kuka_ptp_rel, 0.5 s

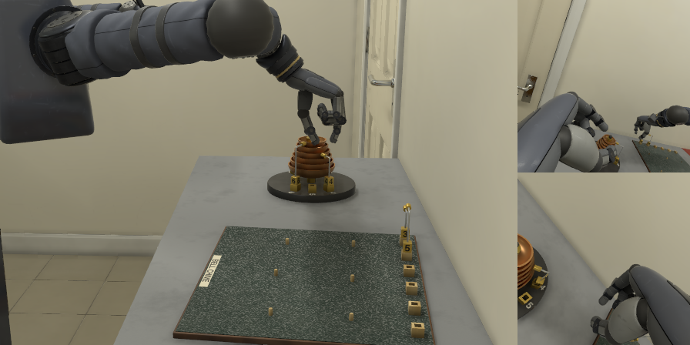R joints 113 63 -115 126 53 -83 82, 501 -311 154, 2 -18 -98, 95 -32 7, 9, tips 15 30 124, 15 64 126, 7 44 74, -10 40 66, -22 39 60. L joints 52 82 -50 130 149 -21 0, 417 130 311, -14 -92 -36, -91 26 -33, 12, tips 15 -28 124, 15 -66 126, 6 -44 74, -10 -40 66, -21 -39 59. Torso joints 694. Base. Camera -248 -1460 491, 45 85 -29, 88 -47 0

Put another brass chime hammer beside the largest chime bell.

R: PTP_REL {A1 -0.11, A2 25.78, A3 3.83, A4 -2.90, A5 3.48, A6 13.54, A7 -15.11}
R: GRIP(8.9)
L: PTP_REL {A1 -0.17, A2 0.01, A3 0.07, A4 -0.04, A5 0.18, A6 -0.02, A7 -0.25}
L: GRIP(11.8)
